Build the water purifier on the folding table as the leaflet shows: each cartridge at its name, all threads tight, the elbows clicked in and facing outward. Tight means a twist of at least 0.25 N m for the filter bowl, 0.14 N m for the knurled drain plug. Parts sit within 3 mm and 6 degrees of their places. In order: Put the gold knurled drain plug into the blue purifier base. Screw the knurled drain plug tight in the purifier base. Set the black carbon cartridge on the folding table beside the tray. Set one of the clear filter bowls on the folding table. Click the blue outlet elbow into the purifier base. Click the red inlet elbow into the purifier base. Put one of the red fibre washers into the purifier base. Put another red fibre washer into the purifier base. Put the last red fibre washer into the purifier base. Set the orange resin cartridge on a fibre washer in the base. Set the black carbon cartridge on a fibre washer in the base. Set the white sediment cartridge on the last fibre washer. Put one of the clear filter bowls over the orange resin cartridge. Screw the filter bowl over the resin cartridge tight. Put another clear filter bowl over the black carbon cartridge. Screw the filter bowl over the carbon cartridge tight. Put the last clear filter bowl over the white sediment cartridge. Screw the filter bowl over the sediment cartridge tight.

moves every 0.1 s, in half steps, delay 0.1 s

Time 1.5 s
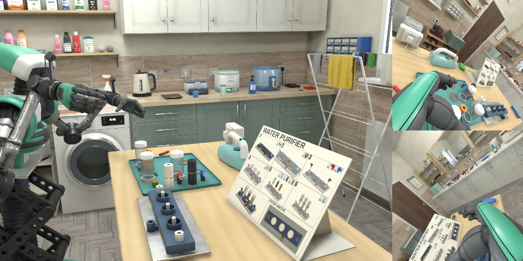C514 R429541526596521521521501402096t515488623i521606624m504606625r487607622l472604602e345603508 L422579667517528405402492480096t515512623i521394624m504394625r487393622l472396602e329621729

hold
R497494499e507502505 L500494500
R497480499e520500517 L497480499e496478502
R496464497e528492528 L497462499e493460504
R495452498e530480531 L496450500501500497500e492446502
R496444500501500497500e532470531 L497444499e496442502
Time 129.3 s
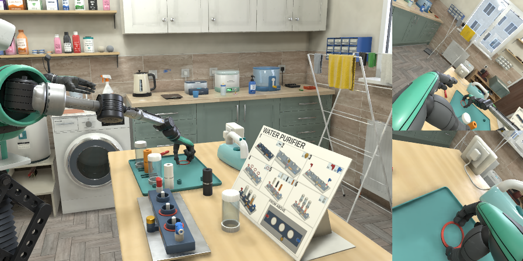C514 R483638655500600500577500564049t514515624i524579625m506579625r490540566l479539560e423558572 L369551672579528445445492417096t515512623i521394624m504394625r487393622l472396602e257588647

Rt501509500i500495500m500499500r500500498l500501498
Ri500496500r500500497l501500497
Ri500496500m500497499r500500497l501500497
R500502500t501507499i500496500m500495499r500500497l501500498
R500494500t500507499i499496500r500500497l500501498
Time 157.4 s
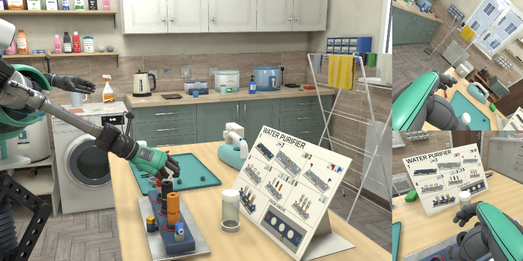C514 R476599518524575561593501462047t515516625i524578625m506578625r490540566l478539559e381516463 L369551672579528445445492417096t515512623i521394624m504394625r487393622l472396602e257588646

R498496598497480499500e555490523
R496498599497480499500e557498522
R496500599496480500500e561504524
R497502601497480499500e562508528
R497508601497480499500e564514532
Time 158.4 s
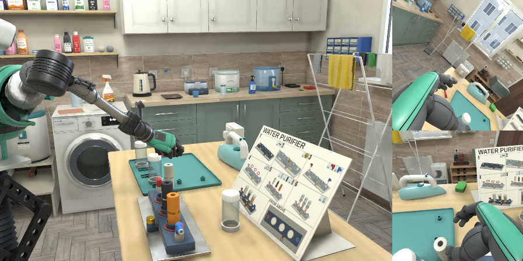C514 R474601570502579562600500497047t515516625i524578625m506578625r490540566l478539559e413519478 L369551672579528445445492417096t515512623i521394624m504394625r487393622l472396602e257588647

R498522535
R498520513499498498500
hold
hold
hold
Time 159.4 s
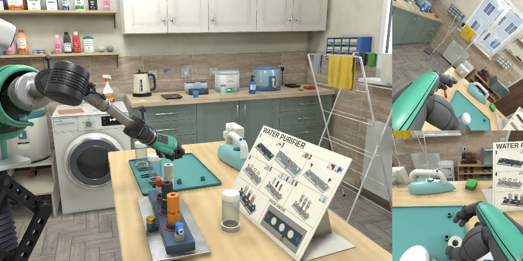C514 R473607579498579561600500503047t515516625i524578625m506578625r490540566l478539559e419525482 L369551672579528445445492417096t515512623i521394624m504394625r487393622l472396602e257588647

R495540498
R496546500
R498544501t500503500i500497500m500498500
R500532500t500506500i500495500m500495500
R499518498i500495500
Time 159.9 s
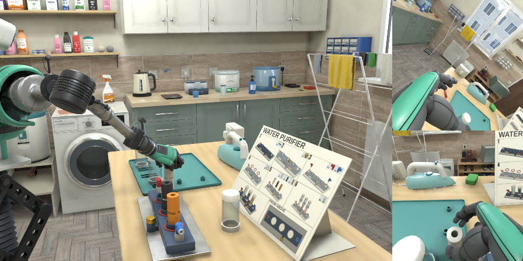C514 R472617579498579561600500503044t515517625i524576625m506577625r490540566l478539559e421531484 L369551672579528445445492417096t515512623i521394624m504394625r487393622l472396602e257588647

R501508497t500505500i500495500m500495500
R500504500t500505500i500495500m500495500
Rt500505500i500495500m500495500
Rt500500499i500497500m500495500
R500500500t500505499m500499500
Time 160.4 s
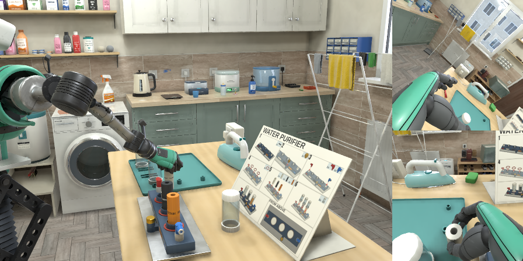C514 R472619578498579561600500503032t515523625i524570626m506570625r490540566l478539559e422532484 L369551672579528445445492417096t515512623i521394624m504394625r487393622l472396602e257588647

Rt501513497i499496498m500497498r500500498l501500498
Rt502519496i498493498m500495498r500500497
R498492501t502518495i498492498m500493497r500500497l501501497
R498480501t501517496i499491498m500492498r500500497
R499458498i499490498m500492497r500500497l501500498
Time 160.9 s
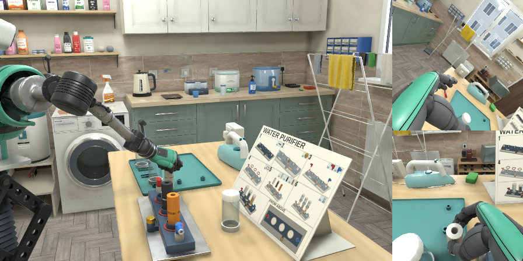C514 R472618579498579561600500503029t515525624i524569625m506569625r490540563l479540556e422532484 L369551672579528445445492417096t515512623i521394624m504394625r487393622l472396602e257588647

R501440497t501516496r500500497l500500498
R498420496500498500500r500500497l500500498
R499412489500496500500
R499420464500486500500r500501497l500501498
R501438438500478500500
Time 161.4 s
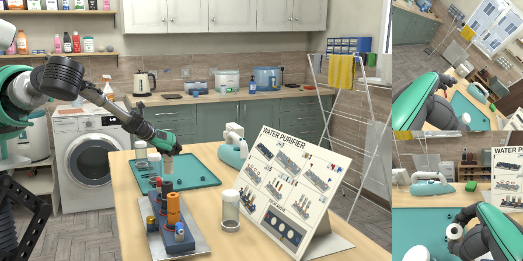C514 R472600577497579561600500505029t515525624i524569625m506569625r490540559l479540554e417522481 L369551672579528445445492417096t515512623i521394624m504394625r487393622l472396602e257588647

R503460417502470499500
R504478405502466499500r499501499l500501499
R503492399501464502500
R503498399499464503500
R504504401500466500500r500501499l500500499e496492500
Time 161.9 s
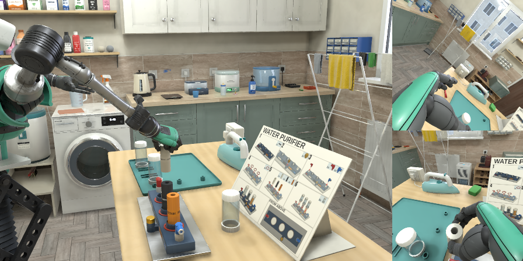C514 R472593557483579559596500529029t515525624i524569625m506569625r490542557l478542552e405504480 L369551672579528445445492417096t515512623i521394624m504394625r487393622l472396602e257588647

R502510406500468500500e503510494
R502522427500474500500e512522493
R501534450498482501500
R501534477
R499526494500496500500
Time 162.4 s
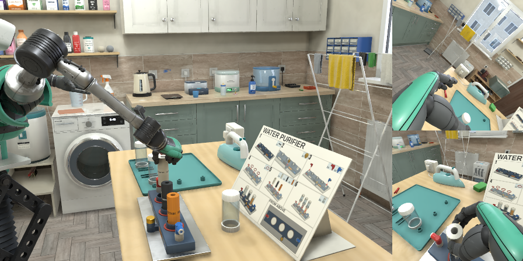C514 R472598535468579552585500552029t515525624i524569625m506569625r490542556l478542551e406506480 L369551672579528445445492417096t515512623i521394624m504394625r487393622l472396602e257588646

hold
R500502500500500500500
hold
R500500500
hold
R497504499497500499500
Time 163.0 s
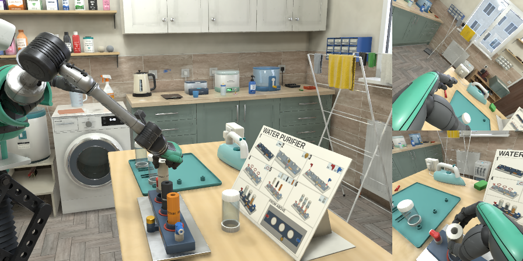C514 R472600534467579552585500553029t515525624i524569625m506569625r490542556l478542551e408508480 L369551672579528445445492417096t515512623i521394624m504394625r487393622l472396602e257588647

R495508498495500498500
R495522498495500498500
R496534500
R497536499499500498500
R500530500
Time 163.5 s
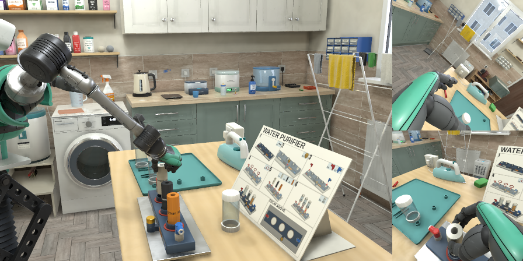C514 R471605534468581550585501553029t515525624i524569625m506569625r490542556l478542551e409509479 L369551672579528445445492417096t515512623i521394624m504394625r487393622l472396602e257588647

R500522500
R500518500
hold
R500502500
hold
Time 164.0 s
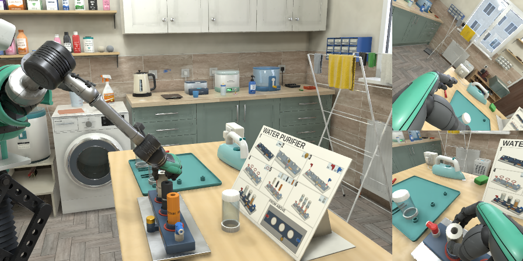C514 R471610534469581550585500553029t515525624i524569625m506569625r490542556l478542551e411513479 L369551672579528445445492417096t515512623i521394624m504394625r487393622l472396602e257588647

hold
Rt501508498i499495499m500496499
R500500500t499500500i500499500m500499500
Rt500499500i500501500m500501500
Rt500499500i500502500m500502500
Rt500499500i500503500m500503500
Rt500498500i500503500m500503500
Rt500493500i500507500m500507500r500500503l500499503
Rm500505500r500499504
Rr500497504l501498506
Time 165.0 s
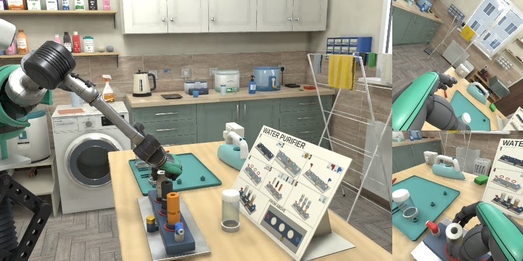C514 R471610534469581549585500553039t515520624i524574626m506574625r490542557l478541551e411513479 L369551672579528445445492417096t515512623i521394624m504394625r487393622l472396602e257588647

R498498501r500499505l501499503
R498490501l500501503
R500480500t500499500i499501500m500501500r500500504l500500502
R500458500t500494500i499506500m500507500r500500502
R500438500t500490500i500509500m500510500r500500502
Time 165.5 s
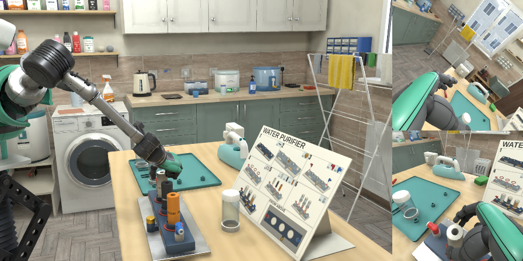C514 R471609534469581549585500553048t515515624i524578626m506578625r490541564l478540557e410512479 L369551672579528445445492417096t515512623i521394624m504394625r487393622l472396602e257588647

R497416499t500492500l501500501
R497402499
R498404501e464448513
R500418500i500501500l500499501e467458511
R500440500
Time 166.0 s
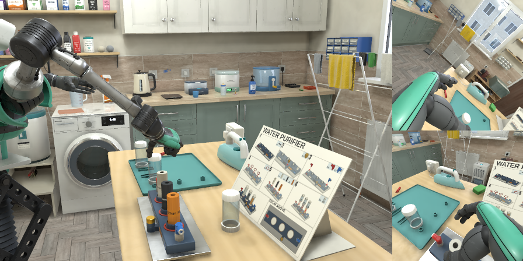C514 R471590534469581549585500553066t515506624i524587626m506587625r490541566l479540559e402498482 L369551672579528445445492417096t515512623i521394624m504394625r487393622l472396602e257588647

R500462500
R500482500
hold
hold
hold
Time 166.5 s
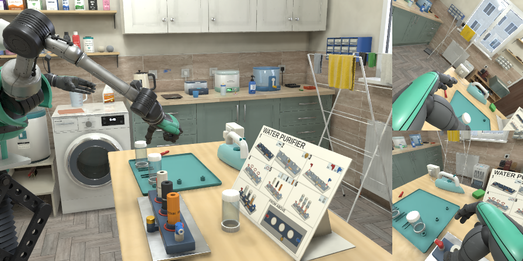C514 R471578534469581549585500553067t515506624i524588626m506587625r490541566l479539560e398494483 L369551672579528445445492417096t515512623i521394624m504394625r487393622l472396602e257588647

R501500502
R504502507
R508508516504504498500
R518516529507508496500
R526522545510510493500
R532526560511512492500e525546480
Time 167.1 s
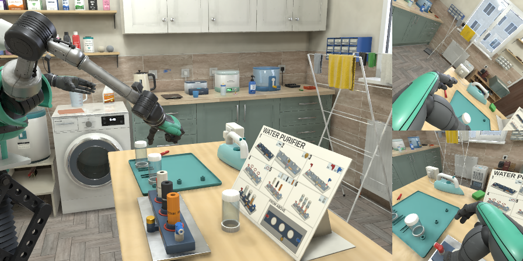C514 R473580537471580552586498551067t515506624i524588626m506587625r490541566l479539560e400496483 L369551672579528445445492417096t515512623i521394624m504394625r487393622l472396602e257588647

R536528576512516493500e530556480
R536528589514518492500
R533526605515520494500
R530520620516522496500
R522512631515524499500
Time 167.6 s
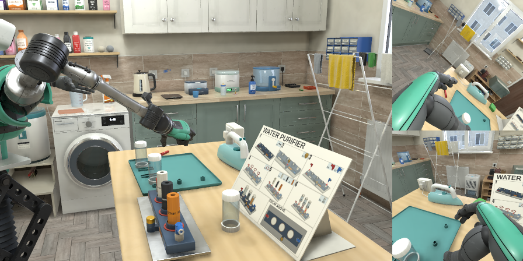C514 R482587559483575564592488538067t515506624i524588626m506587625r490541566l479539560e409510479 L369551672579528445445492417096t515512623i521394624m504394625r487393622l472396602e257588647

R511502639512524501500
R496492647509522504500
R481482648507520505500e555586543
R465470648505518509500e552582556
R447456644503514510500
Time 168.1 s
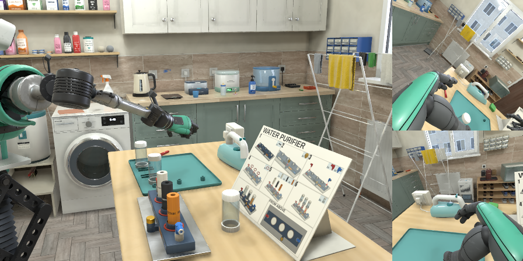C514 R484588595495568573597487518067t515506624i524588626m506587625r490541566l479539560e423532485 L369551672579528445445492417096t515512623i521394624m504394625r487393622l472396602e257588647

R432452631498510510500
R421444619494506510500e541546582
R412440603491502509500e536530589
R406438588489498506500e529520589
R406440570488498504500
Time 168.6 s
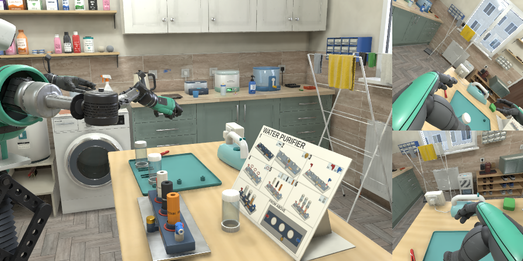C514 R467574628495569572599496511067t515506624i524588626m506587625r490541566l479539560e434545506 L369551672579528445445492417096t515512623i521394624m504394625r487393622l472396602e257588647

R408444553488496504500
R416448538488494502500
R426454528488494499500
R440462518490496498500
R454472511493496499500
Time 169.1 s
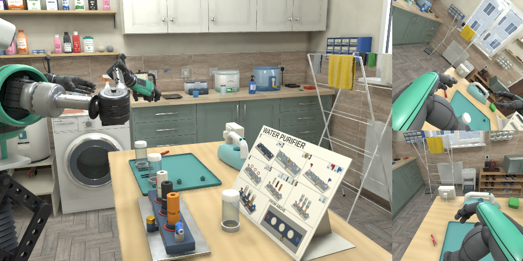C514 R444560642491576564599500514067t515506624i524588626m506587625r490541566l479539560e438547525 L369551672579528445445492417096t515512623i521394624m504394625r487393622l472396602e257588646

R469480505494498501500
R483490502
hold
R500500500500498500500
hold
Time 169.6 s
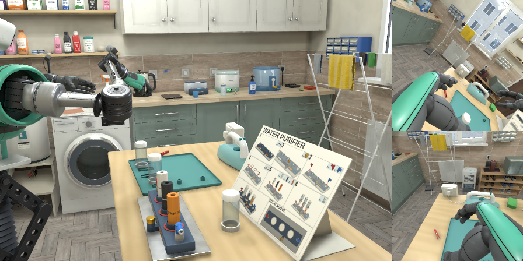C514 R436556643490579561599500516067t515506624i524588626m506587625r490541566l479539560e439546532 L369551672579528445445492417096t515512623i521394624m504394625r487393622l472396602e257588646

hold
R496506505501498497500
R490514507501496497500
R490534507
R499554503
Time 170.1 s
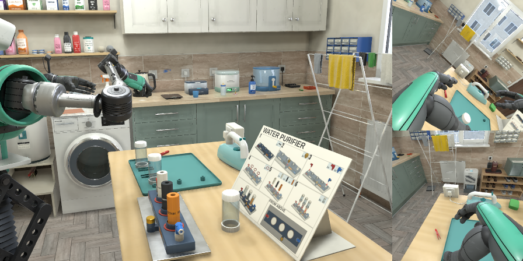C514 R435557644489579561598499518067t515506624i524588626m506587625r490541566l479539560e439547532 L369551672579528445445492417096t515512623i521394624m504394625r487393622l472396602e257588646

R507574496500502500500
R509590491500504500500
R507598492
R503598496e496522484
R500598500
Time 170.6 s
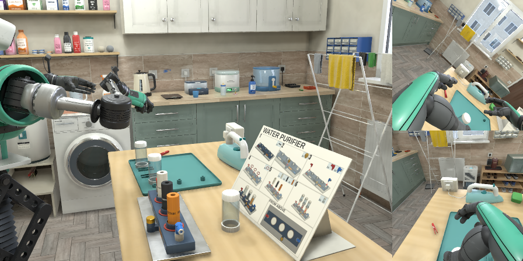C514 R436577643490579561599499517067t515506624i524588626m506587625r490541566l479539560e438553527 L369551672579528445445492417096t515512623i521394624m504394625r487393622l472396602e257588646

R500596500
R500586500
R499570498
R501548497
R500530500
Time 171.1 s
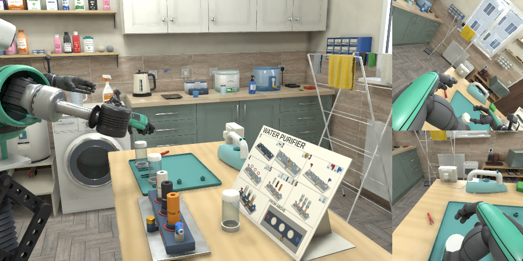C514 R436600643490579561599499517067t515506624i524588626m506587625r490541566l479539560e436560526 L369551672579528445445492417096t515512623i521394624m504394625r487393622l472396602e257588647

R500514500
hold
hold
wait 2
R500508500
R499518498
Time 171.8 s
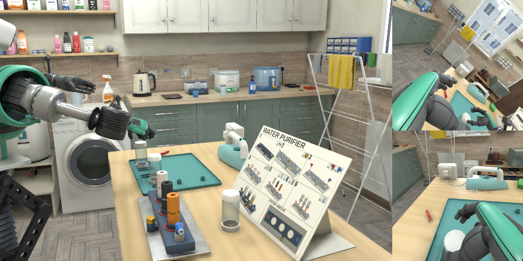C514 R436605643490579561599499517067t515506624i524588626m506587625r490541566l479539560e436561526 L369551672579528445445492417096t515512623i521394624m504394625r487393622l472396602e257588647

R498530496
R498536496t500503500i500498500m500497500e496506502
R499532498t500505500i500496500m500495500
R500522500t500505500i500496500m500495500
R498514501t500505500i500496500m500495500
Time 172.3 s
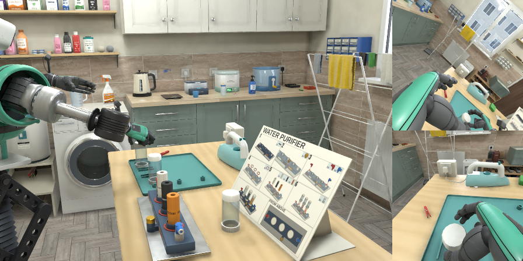C514 R436612643490579561599499517062t515508624i524586626m506585625r490541566l479539560e435563526 L369551672579528445445492417096t515512623i521394624m504394625r487393622l472396602e257588646

Rt500504500i500496500m500495500
R500500500t500504500i500495500m500495500
Rt500504500i500495500m500499500
Rt500499500i500495500m500501500
Rt500501500i500499500m500499500
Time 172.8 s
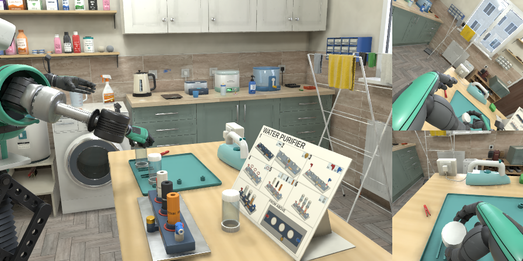C514 R436613643490579561599499517051t515513625i524579626m506580625r490541566l479539560e435564526 L369551672579528445445492417096t515512623i521394624m504394625r487393622l472396602e257588646

Rt500508499i499496499m500495499r500500499l500500499
Rt501517498i499493499m500492499r500500497l501500497
Rt501522497i499490499m500490498
Rr500500497l501501497
Rt501521496i499489498m499489497r500500497l501501497
hold
Rr500500497l500500498e495516498
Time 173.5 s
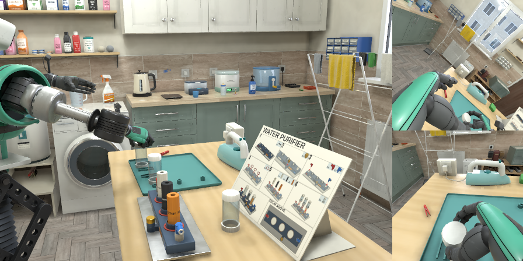C514 R436613643490579561599499517048t515515624i524578626m506578625r490540562l479540555e435564526 L369551672579528445445492417096t515512623i521394624m504394625r487393622l472396602e257588646

Re487534493
Rm500490498r500501497l500500498e482544491
Re477546492
Re474550493
Rr500501498l500501499e470550495
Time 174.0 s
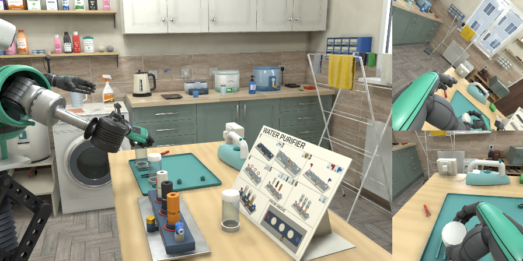C514 R436613643490579561599500517048t515515624i524577625m506578625r490541558l479540552e431572525 L369551672579528445445492417096t515512623i521394624m504394625r487393622l472396602e257588647

R498500501e467552497
Re463554499
Re458556502
R499498498r499501500l500501499e458554502
R499490498e472532503
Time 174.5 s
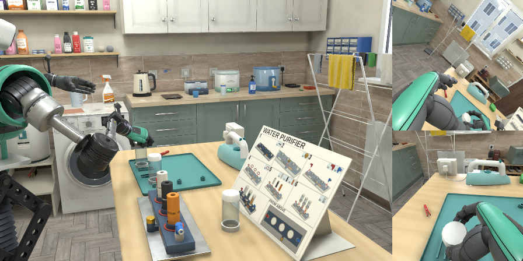C514 R436614643490579561599500517048t515515624i524577625m506578625r490542556l478541551e422586524 L369551672579528445445492417096t515512623i521394624m504394625r487393622l472396602e257588647

R500476500
R500450500
R499432498
R503412494500502500500
R510402485500504500500
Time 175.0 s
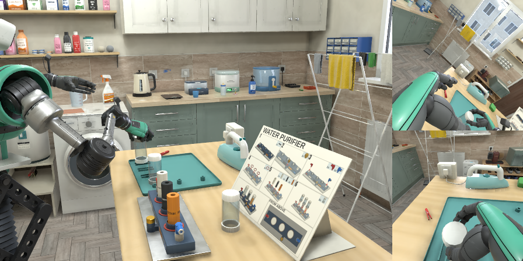C514 R436605642490579561599500516048t514515624i524577625m506578625r490543556l478542551e420588526 L369551672579528445445492417096t515512623i521394624m504394625r487393622l472396602e257588647

R526414464500506500500e525466487
R543436441500510500500e526462459
R557456424500514500500e518462441
R561466418500516500500e513462430
R561466418500516500500e509454427
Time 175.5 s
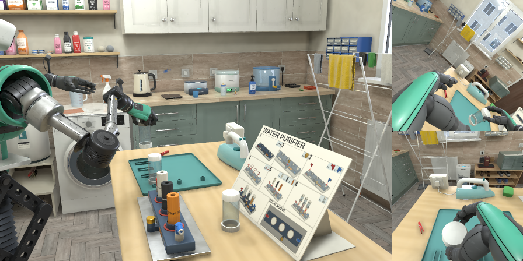C514 R445586631495579562600499509048t514515624i524577625m506578625r490543556l478542551e426580520 L369551672579528445445492417096t515512623i521394624m504394625r487393622l472396602e257588647

R559470419498516501500
R561468418500518500500
R561468418500518500500
R559468419500516500500
R555470416497516499500
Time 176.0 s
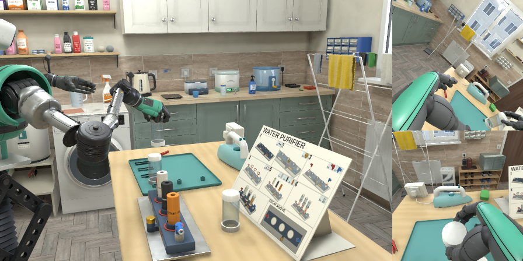C514 R461577610504578562600500493048t514515624i524577625m506578625r490543556l478542551e426569501 L369551672579528445445492417096t515512623i521394624m504394625r487393622l472396602e257588647

R553472413497518499500
R551472409500518500500
R545474406500518500500
R541476403500518500500
R536478402500518500500e466528482
